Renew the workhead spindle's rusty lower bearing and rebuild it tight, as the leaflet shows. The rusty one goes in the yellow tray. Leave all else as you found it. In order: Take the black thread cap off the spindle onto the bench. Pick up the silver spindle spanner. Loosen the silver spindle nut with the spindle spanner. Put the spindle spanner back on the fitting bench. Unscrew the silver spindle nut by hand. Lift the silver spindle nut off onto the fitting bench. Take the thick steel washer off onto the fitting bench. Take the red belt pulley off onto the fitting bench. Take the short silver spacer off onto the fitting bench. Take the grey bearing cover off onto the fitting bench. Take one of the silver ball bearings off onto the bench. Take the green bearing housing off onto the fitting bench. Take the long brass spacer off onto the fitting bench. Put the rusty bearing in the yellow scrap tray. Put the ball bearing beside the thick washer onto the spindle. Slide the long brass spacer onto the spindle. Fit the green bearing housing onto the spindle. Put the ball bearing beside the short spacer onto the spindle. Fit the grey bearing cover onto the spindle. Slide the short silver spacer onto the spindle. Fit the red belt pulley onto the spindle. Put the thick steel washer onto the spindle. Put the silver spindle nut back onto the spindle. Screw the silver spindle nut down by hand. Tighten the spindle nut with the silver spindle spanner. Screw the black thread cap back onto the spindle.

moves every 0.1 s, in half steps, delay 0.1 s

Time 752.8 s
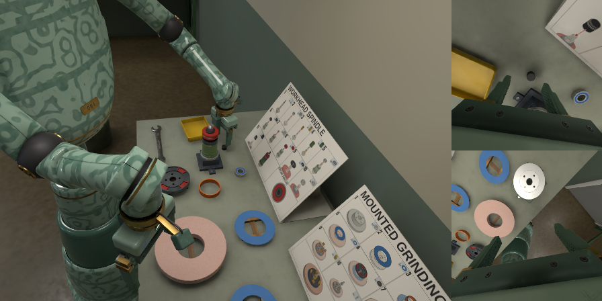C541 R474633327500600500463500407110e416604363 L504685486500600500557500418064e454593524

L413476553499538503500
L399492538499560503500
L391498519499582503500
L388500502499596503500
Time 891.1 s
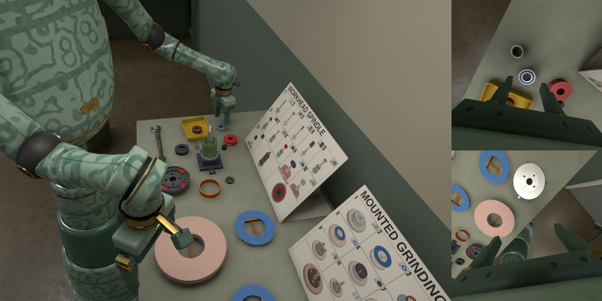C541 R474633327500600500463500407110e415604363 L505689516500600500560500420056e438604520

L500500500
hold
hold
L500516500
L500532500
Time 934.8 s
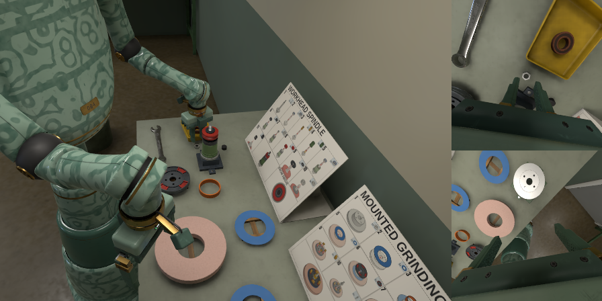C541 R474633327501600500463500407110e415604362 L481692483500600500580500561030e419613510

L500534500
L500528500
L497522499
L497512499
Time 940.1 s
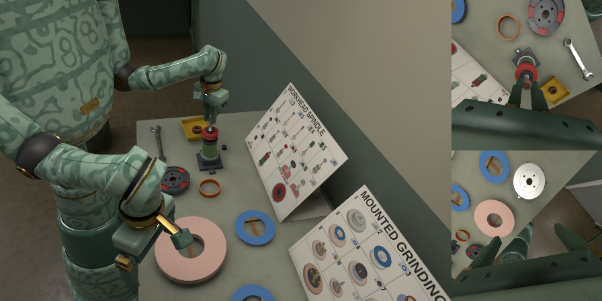C541 R474633327500600500463500407110e415604362 L494652462500600500419500559018e425618470

L500518500
L500514500
hold
hold
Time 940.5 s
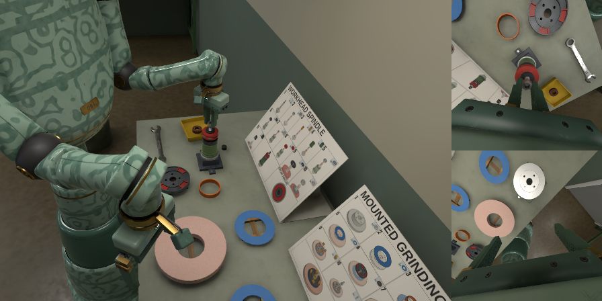C541 R474633327501600500463500407110e415604362 L495655462500600500419500559018e425618472

hold
L498496501
L498488501e501498495
L500482500e504498491
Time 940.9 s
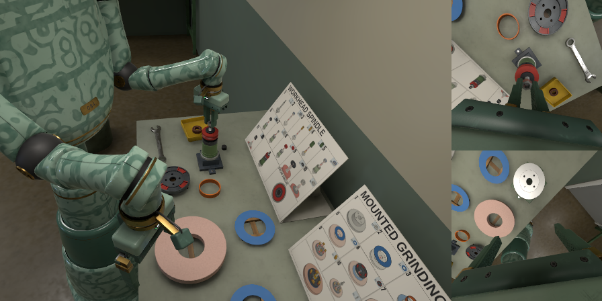C541 R474633327500600500463500407110e415604362 L494654462500600500419500559018e425618472

L500482500
hold
L499496498
hold
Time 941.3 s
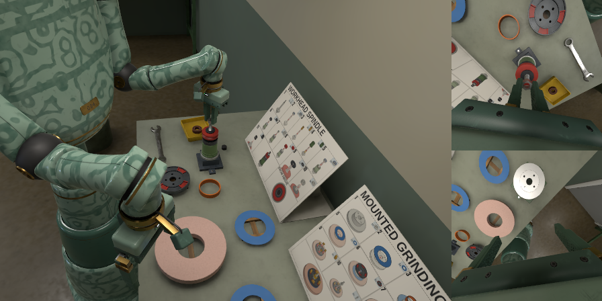C541 R474633327500600500463500407110e415604362 L494652462500600500419500559018e425618470

hold
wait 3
L499508503
L500518504500502500500
L499518503
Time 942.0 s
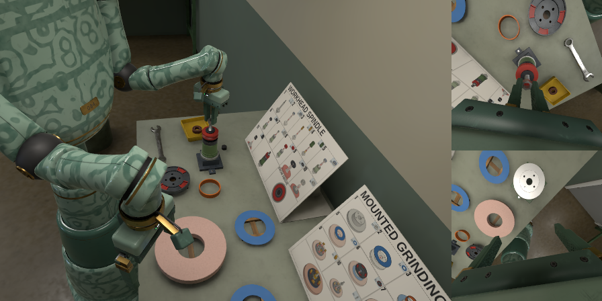C541 R474633327500600500463500407110e415604362 L494653462500600500419500559018e425618472

L501514502
L500508500
hold
hold
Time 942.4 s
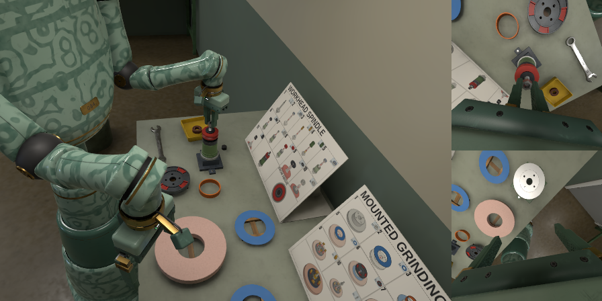C541 R474633327500600500463500407110e415604362 L495656462500600500420500560018e425618474

L498504501
L498510501
L500512500
L502510499
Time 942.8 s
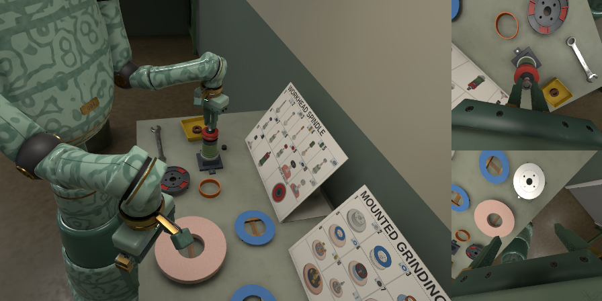C541 R474633327500600500463500407110e415604362 L495658462500600500420500560018e425618475

hold
L500500500
hold
hold
L500500500500544500500e508500537
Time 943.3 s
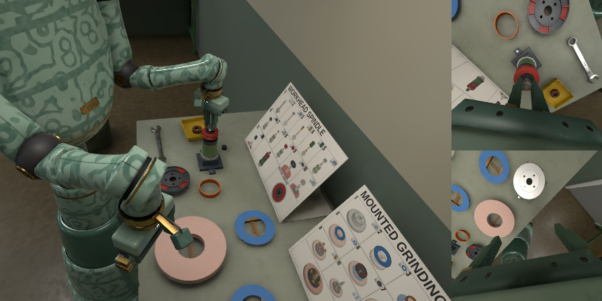C541 R474633327501600500463500407110e415604362 L495658462500600500420500560018e425618476

L500502500500590500500
L500502500500606500500
L500502500501608502500
L500502500501608502500
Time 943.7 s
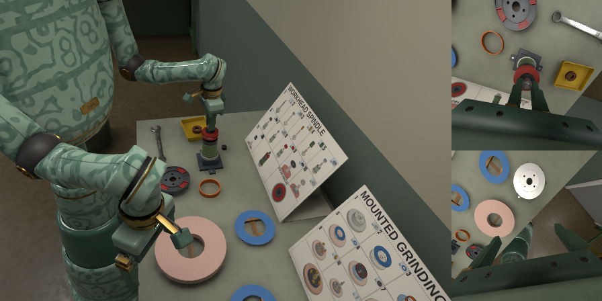C541 R474633327501600500463500407110e415604362 L495658462500600500482500598018e429617490

L500502500501606502500
L498502501501606502500
L498504501501606502500
L497504499501606502500
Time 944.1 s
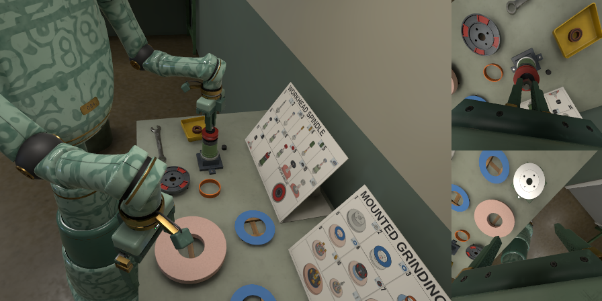C541 R474633327501600500463500407110e415604362 L495658462500600500559500581018e435613503

L497504499501606502500
L497504499501606502500e522482531
L497504499501606502500
L497504499501606502500
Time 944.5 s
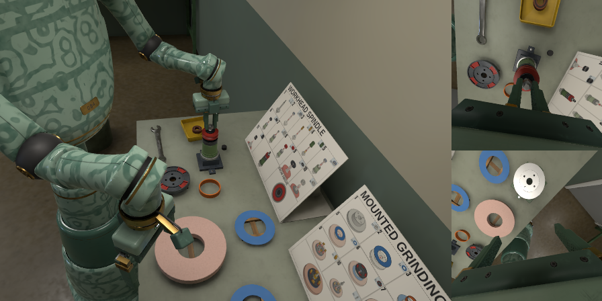C541 R474633327501600500463500407110e415604362 L495658462501600499599499512018e440609511

L497504499501606502500e518484520
L497504499501606502500
L497504499501606502500
L497504499501606502500e514486513
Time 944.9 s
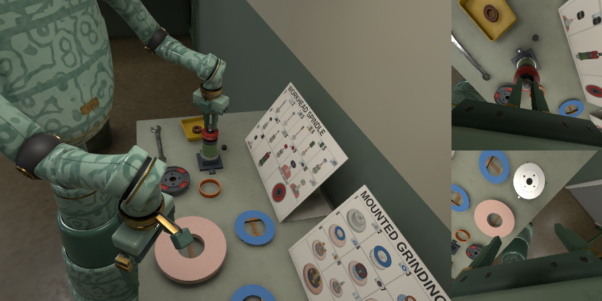C541 R474633327501600500463500407110e415604362 L495658462501600499577499436018e445604516

L497504499501608502500
L497504499501606502500
L497504499501606502500e511488507
L497504499501606502500
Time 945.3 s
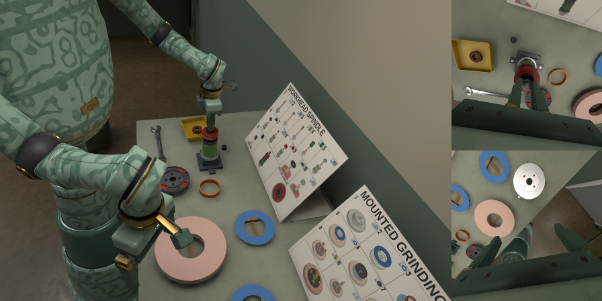C541 R474633327500600500463500407110e415604362 L495658462500600499505499400018e448601518

L497504499501606502500
L496504500501606502500e510490506
L496504500501598502500
L496504500501562502500
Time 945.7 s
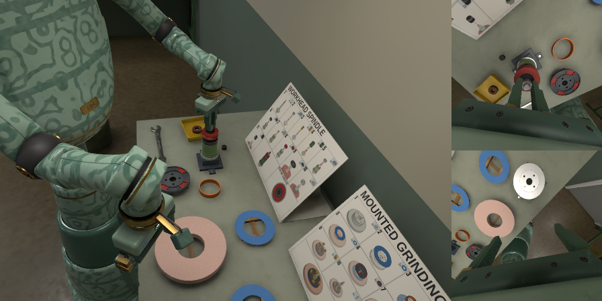C541 R474633327500600500463500407110e415604362 L495658462501600499433500426018e450598520

L496504500501522502500
hold
hold
L497504499501500502510
hold
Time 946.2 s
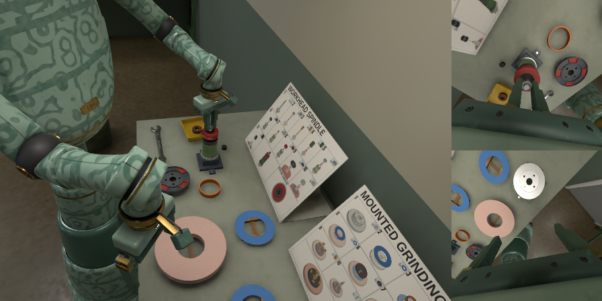C541 R474633327500600500463500407110e415604362 L495658462501600499426500433018e451598521

hold
hold
L500498500500490500500
L500498500500450500500
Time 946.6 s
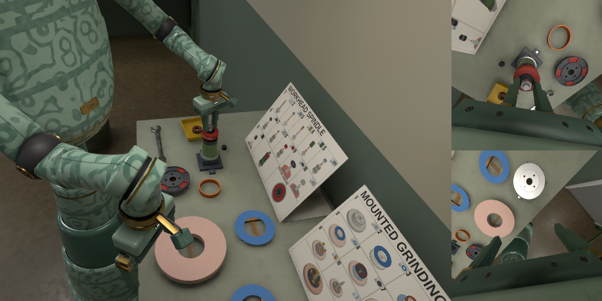C541 R474633327500600500463500407110e415604362 L495659462500600500426500432028e451598520

L500498500500408500500e490514490
L502498499502390499500
L500498500502388499500
L500498500501388497500e484516488
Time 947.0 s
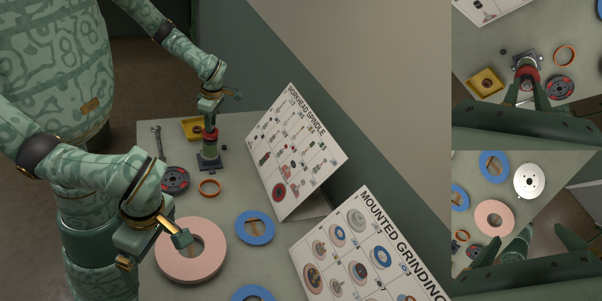C541 R474633327501600500463500407110e415604362 L495659462499600500486500401028e449601518

L500500500499386498500
L498500501500386500500
L500500500502388499500e483518482
L500500500502388499500
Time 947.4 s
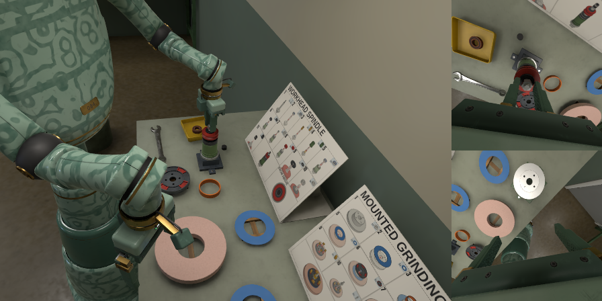C541 R474633327501600500463500407110e415604362 L495659462500600500574500433028e445604515

L500500500499386498500e479520480
L500498500501386497500
L498498501502386499500
L500500500500388500500e479520471
